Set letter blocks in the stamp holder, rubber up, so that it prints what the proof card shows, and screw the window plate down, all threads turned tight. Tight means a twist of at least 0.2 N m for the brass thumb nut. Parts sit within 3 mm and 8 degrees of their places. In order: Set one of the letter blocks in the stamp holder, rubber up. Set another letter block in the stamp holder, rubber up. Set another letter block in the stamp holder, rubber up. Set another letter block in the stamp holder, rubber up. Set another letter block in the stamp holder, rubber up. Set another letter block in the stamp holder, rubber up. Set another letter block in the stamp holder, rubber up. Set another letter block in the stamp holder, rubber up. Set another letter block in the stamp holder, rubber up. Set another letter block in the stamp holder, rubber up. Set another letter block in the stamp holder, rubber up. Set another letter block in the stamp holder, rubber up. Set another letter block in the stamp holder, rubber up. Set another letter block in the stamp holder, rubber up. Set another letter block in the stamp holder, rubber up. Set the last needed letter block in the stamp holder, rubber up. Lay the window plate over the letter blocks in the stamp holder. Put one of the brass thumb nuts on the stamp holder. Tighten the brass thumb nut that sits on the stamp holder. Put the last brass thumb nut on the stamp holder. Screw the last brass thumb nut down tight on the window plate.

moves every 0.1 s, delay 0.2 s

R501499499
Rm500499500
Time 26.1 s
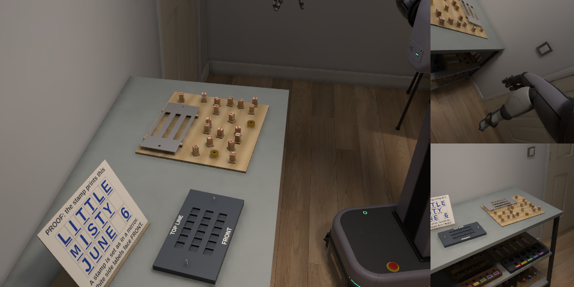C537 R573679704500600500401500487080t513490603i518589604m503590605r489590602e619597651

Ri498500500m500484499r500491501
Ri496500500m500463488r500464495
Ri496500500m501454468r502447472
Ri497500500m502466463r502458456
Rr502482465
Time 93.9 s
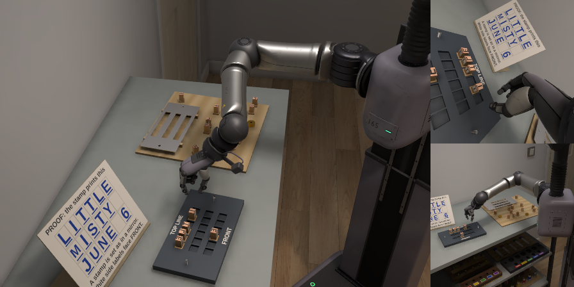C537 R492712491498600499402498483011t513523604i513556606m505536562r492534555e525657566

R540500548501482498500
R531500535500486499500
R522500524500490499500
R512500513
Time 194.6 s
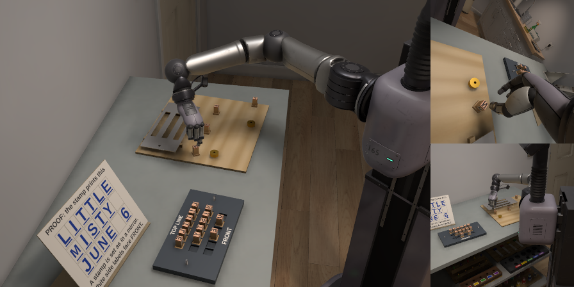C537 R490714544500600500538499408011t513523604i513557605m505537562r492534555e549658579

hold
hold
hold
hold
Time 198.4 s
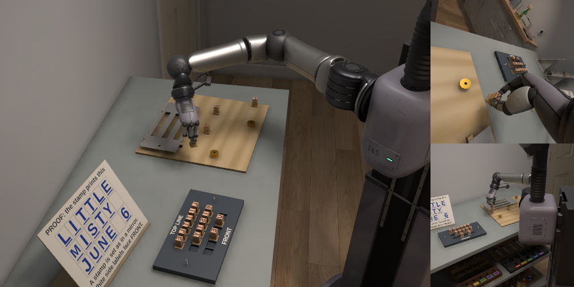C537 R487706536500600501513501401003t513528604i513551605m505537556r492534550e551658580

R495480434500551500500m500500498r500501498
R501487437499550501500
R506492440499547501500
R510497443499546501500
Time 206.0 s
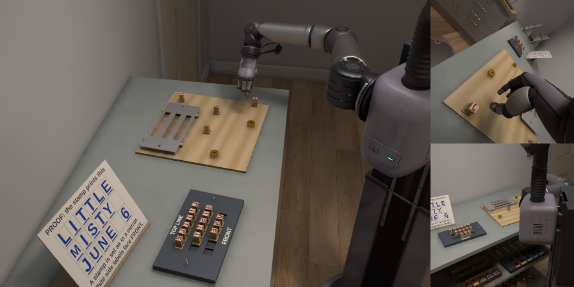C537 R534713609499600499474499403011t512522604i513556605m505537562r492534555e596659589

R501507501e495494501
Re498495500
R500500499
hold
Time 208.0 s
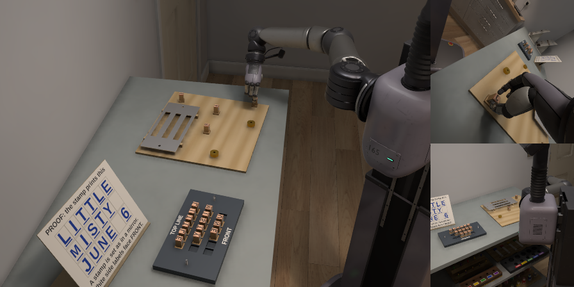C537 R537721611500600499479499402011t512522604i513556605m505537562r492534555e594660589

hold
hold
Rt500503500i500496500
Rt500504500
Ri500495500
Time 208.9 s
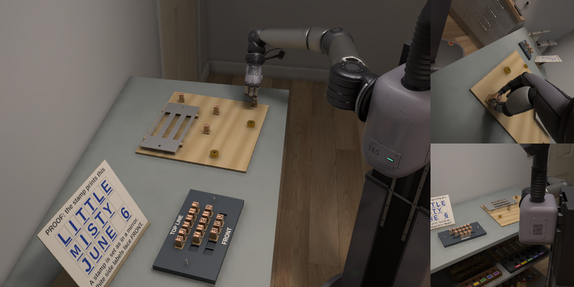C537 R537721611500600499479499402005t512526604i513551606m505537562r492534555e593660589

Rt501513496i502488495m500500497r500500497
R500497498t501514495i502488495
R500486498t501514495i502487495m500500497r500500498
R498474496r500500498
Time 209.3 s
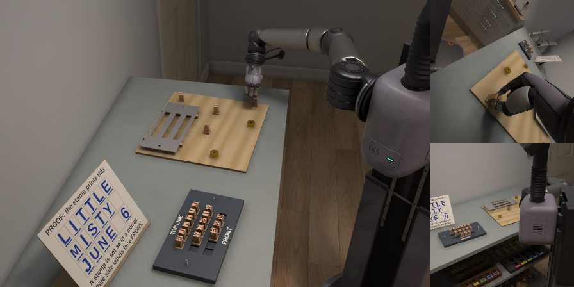C537 R537722612500600499479499402004t512527604i513549605m506537560r492534553e593660589

R486469486501501500500t502513496m500500497r500500498
R471470473501502500500r500500498
R457480461500503500500e487494502
R449491453500504500500m500500498r500500498e479501502
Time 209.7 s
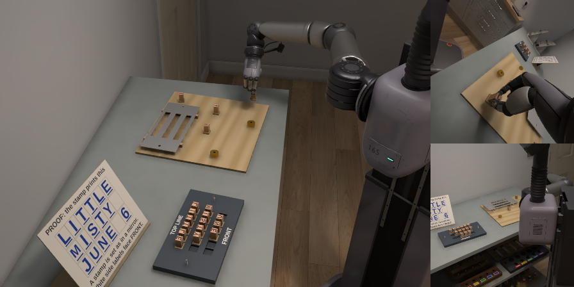C537 R533712608500600500478500402003t513527604i513550605m506537557r492534550e594655589

R448498447500507500500
R451499443500510500500
R456499439500512500500m500500498r500501499
R460499436500514501500
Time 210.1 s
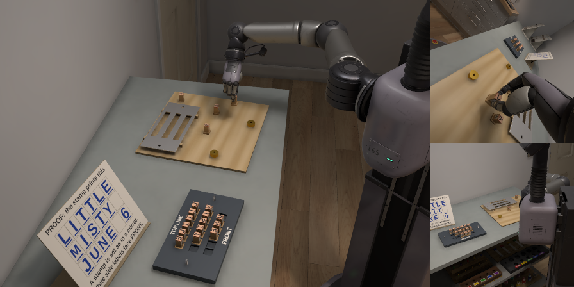C537 R517710593500600501472501404003t513527604i513550605m506537555r492534549e589655590

R465499433500517501500
R470499430499520501500m500501499r500501499
R477499428499523501500
R482499427500525501500e484480497
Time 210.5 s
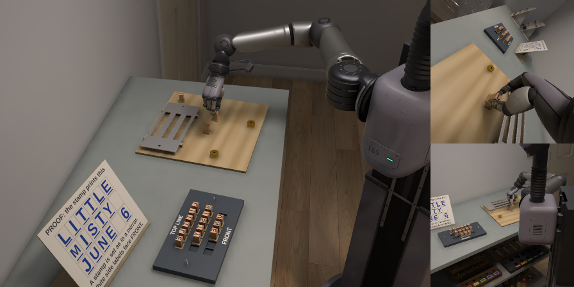C537 R501710567501600501452501412004t513527604i513550605m506538553r492535548e582652590

R488499430500526500500
R492499433500526501500
R498500437499525501500e473472490
R503500440498524500500e474492493
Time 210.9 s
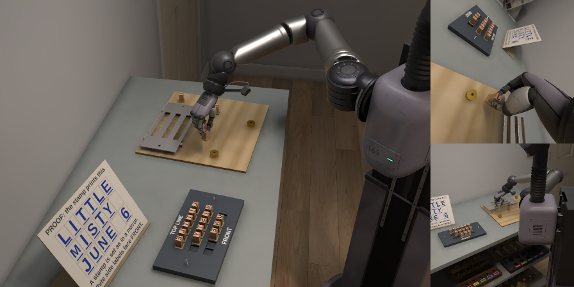C537 R496710545501600502430502428004t513527604i513550605m506538553r492536547e578646589

R505500442498524500500e475517498
R506499439499527501500e464530495
R507498434500532501500
R511497429500535502500
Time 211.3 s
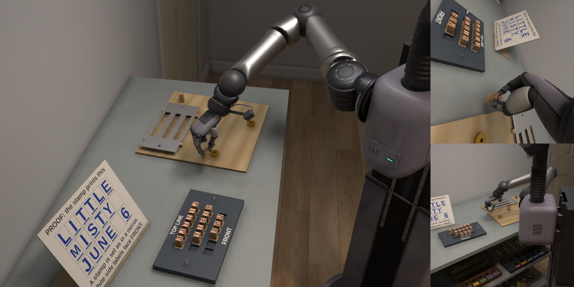C537 R497710524502600500413502451004t513527604i513550605m506538553r492536547e568641586

R515497427500537502500
R519498429500537502500
R521499433500536501500
R519505445500529501500e445525425
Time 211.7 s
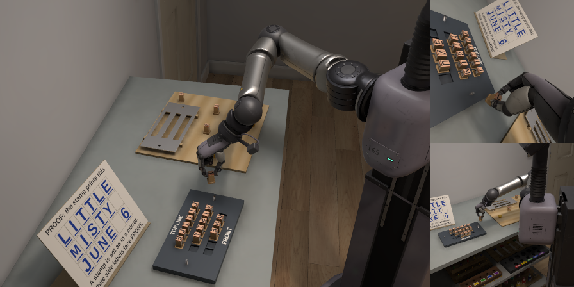C537 R502710499501600500400501491004t513527604i513550605m506538553r492536547e545653577

R515512459500522501500
R510517476500513501500
R506517489
R503513497
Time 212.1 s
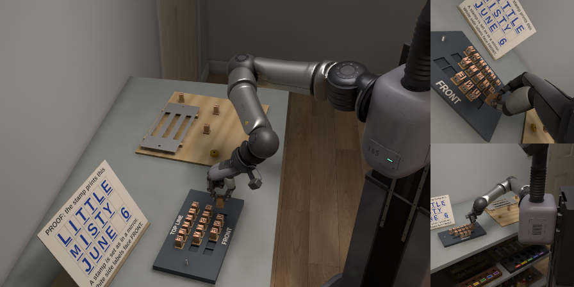C537 R507712480500600500403500525004t513527604i513550605m506538553r492536547e523662551

R501507499
hold
hold
hold
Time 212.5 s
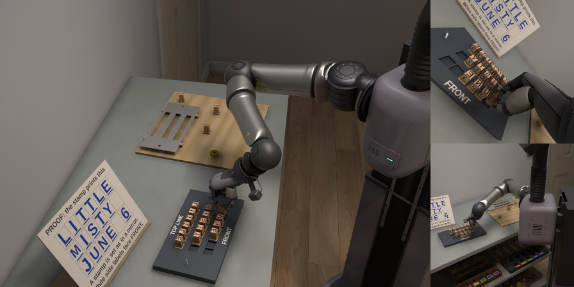C537 R508717478499600500404499528004t513527604i513550605m506538553r492536547e521664546

hold
hold
R502499501
hold
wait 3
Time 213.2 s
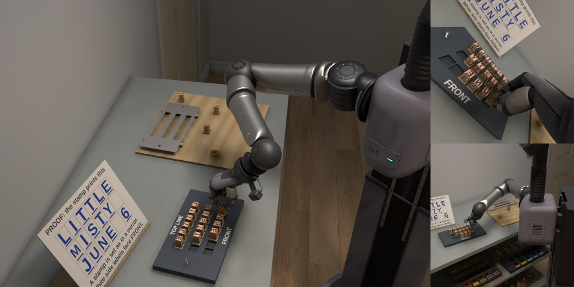C537 R508717479500600500404500528004t513527604i513550605m506538553r492536547e522664547

R501502499501501500500
R501505499501502500500
R501507499
R501507499
R501507499500501501500
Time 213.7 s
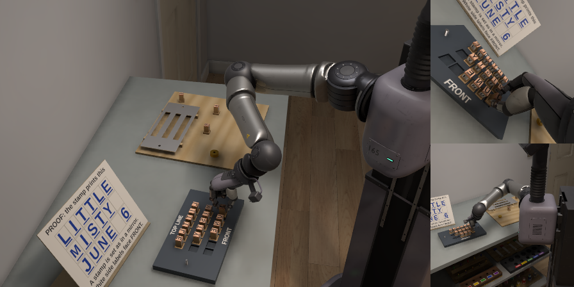C537 R508718479500600501404499529004t513527604i513550605m506538553r492536547e521665546

R501506500
R500505500
hold
R500502499
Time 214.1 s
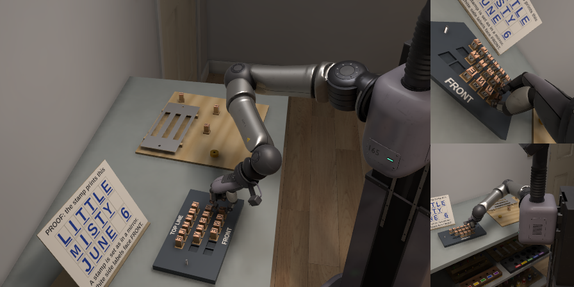C537 R508720479499600501405499530004t512527604i513550605m506538553r492536547e521666545

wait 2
Rt501507498i501494498
Rt500499500i500499500
Rt500498500i500501500
Rt500497500i500502500
R501500499t500498500i500503500
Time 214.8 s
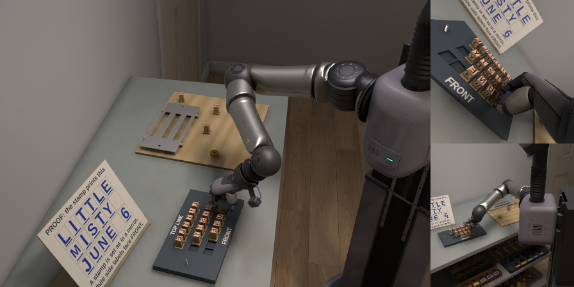C537 R508721479499600501405499530006t512526604i513551605m506538553r492536547e521666545

hold
Ri499502500m500499502r500499502
Rt500499500i499502500m500499503r500499504
R500492500i500502500m500499506r500499504
R500480501m500500504r500499505
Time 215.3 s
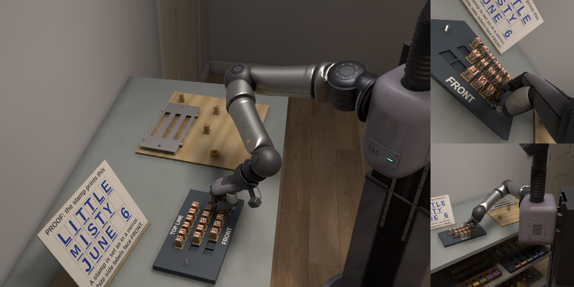C537 R508721479499600501405499530009t512524604i513554605m506538554r492535548e521666545

R493474513500498500500r500499504
R482476533500496500500m499500502r500499503
R472484552500494500500r500500502
R466492562500494500500m500500502
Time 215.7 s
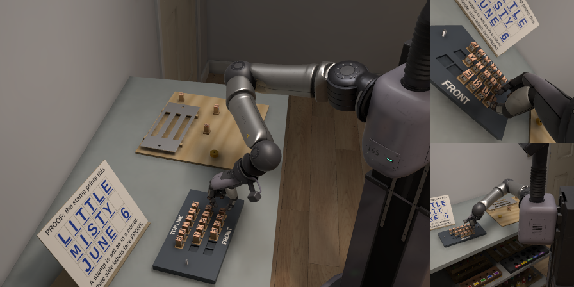C537 R507716480499600501405499530011t512523604i513556605m506537558r492534553e522664547

R466497566500493500500m500500502
R466498567500493500500
R468499568500493500500m500500502e551481540
R469499568500494500500
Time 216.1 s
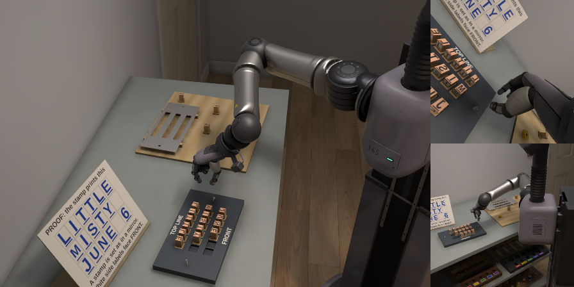C537 R495712503499600501402499521010t512523604i513556605m505537561r492534555e540655573

R471499569500494500500
R473498570500494500500
R475499571500494500500
R477499572500495501500
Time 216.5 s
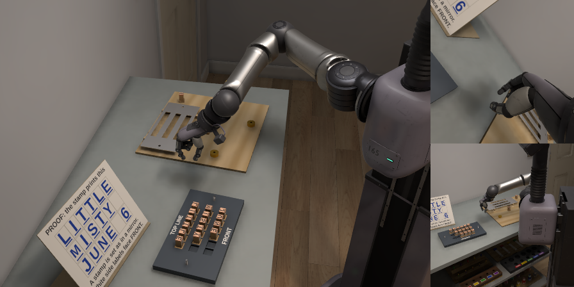C537 R483712528500600500401500514010t512523604i513556605m505537562r492534555e555649583

R480499572500495501500e521491507
R483500573500495500500e515491504
R486499573501495500500
R488499574501496501500
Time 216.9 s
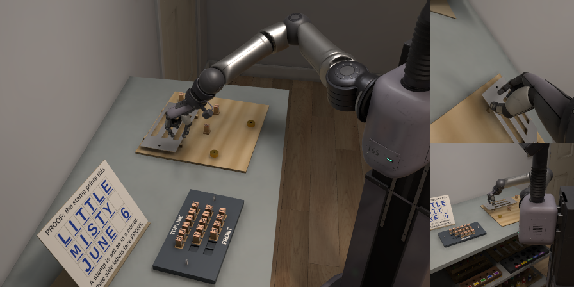C537 R475712554500600500400500507010t512523604i513556605m505537562r492534555e564646586

R492499575501496501500
R496499575
R501499574500497500500
R505499573500497500500
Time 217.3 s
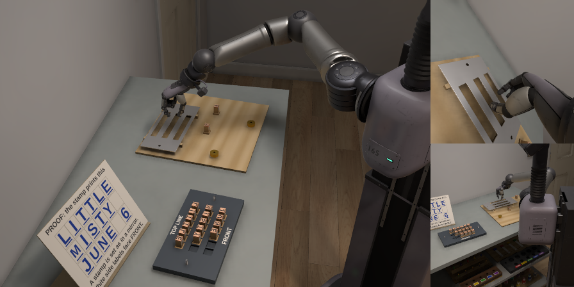C537 R472712578500600500400500503010t512523604i513556605m505537562r492534555e566646586

R508499569
R509499562
R509503547501499500500
R506508529
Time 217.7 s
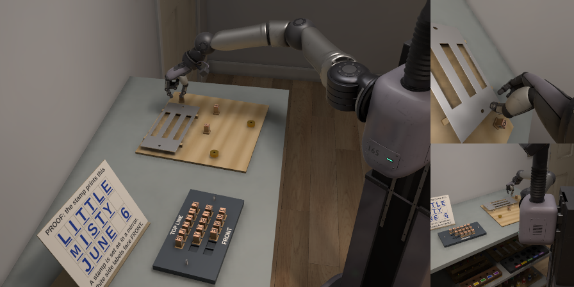C537 R473712608500600499400500500010t512523604i513556605m505537562r492534555e565655587

R503511514
R501508504
hold
hold
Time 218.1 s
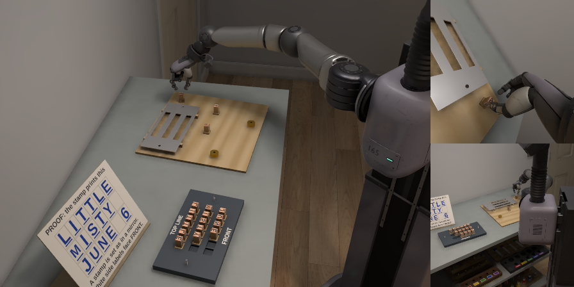C537 R475715618500600499400500499010t512523604i513556605m505537562r492534555e562658586

hold
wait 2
R500499498
R500499497
hold
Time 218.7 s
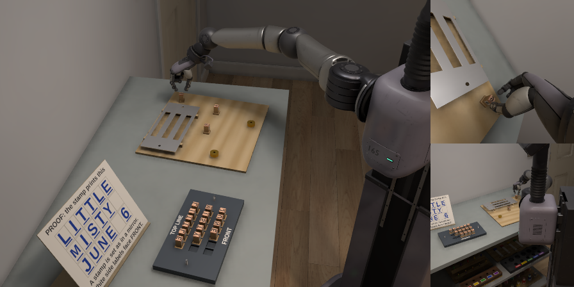C537 R475716619500600500400500499010t512523604i513556605m505537562r492534555e562658585

hold
hold
R500503499
R500507500
R499511500
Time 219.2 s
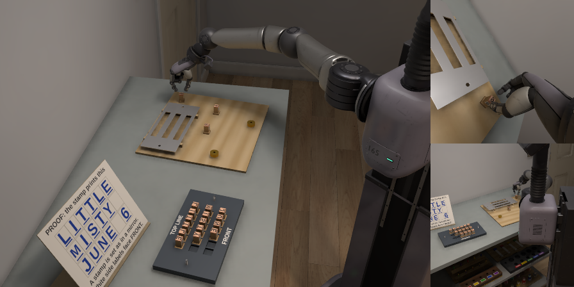C537 R475716619500600500400500499010t512523604i513556605m505537562r492534555e562658585

R499512499
R500510498
R501507499
R501503499
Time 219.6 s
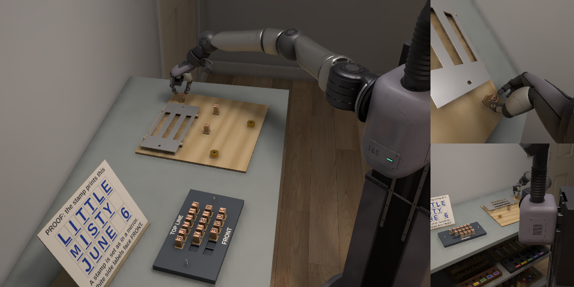C537 R474720619500600500400500499010t512523604i513556605m505537562r492534555e560660585

hold
hold
hold
Rt500504500i500496500
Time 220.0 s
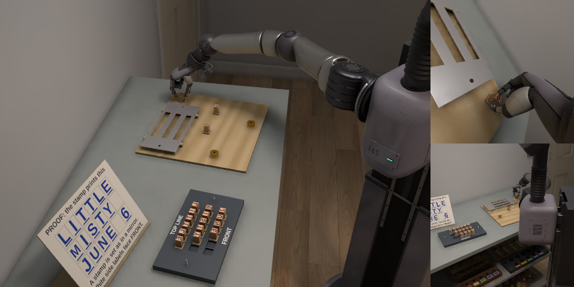C537 R474722619500600500400500499010t512523604i513556605m505537562r492534555e560661585

hold
Ri500495500
Rt500503500i500495500
Rt500499500i500498500
Rt501504499i501495498m500500499
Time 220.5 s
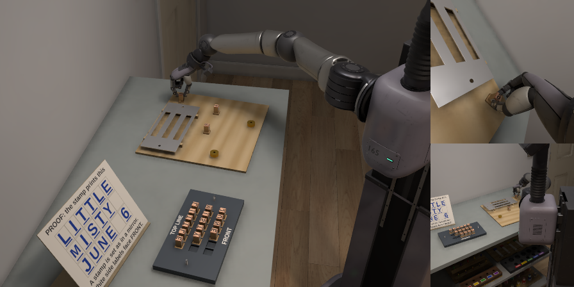C537 R474722619500600500400500499005t512526604i513552606m505537562r492534555e560660585

Rt501510497i501491496m500500497r500500498
Rt502515495i502488495
R501492498i502489496m500500497r500500497
R501479498m500500497
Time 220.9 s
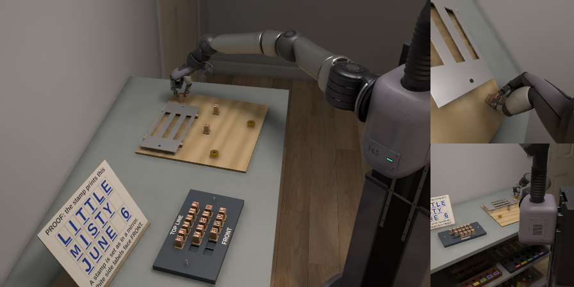C537 R474722619500600500400500499004t513527604i513550605m505537560r492534554e560660585

R497469489t501513496r500500498
R489467471i502488496m500500497r500500498e505485503
R480474451r500500498
R474486437
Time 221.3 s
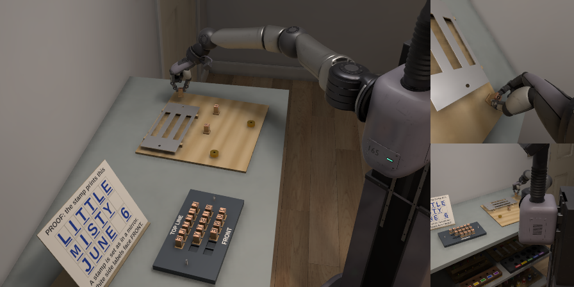C537 R474714617500600500400500499003t513527604i513550605m505537557r492534552e562658585

R473495430500501500500m500500498r500500498
R477499426
R481500424500502500500
R485499423m500501498r500501499
